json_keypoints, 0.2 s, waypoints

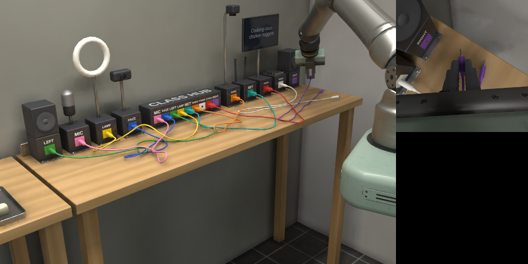R 483 -649 69, 10 -52 -85, -95 -31 8, 9. Camera -73 1084 497, 50 -79 -35, -85 -53 -3
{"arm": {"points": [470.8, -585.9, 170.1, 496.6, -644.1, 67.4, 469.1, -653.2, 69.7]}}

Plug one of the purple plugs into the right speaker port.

{"arm": {"points": [460.1, -592.5, 174.6, 495.2, -646.0, 72.6, 480.8, -659.5, 76.7]}}
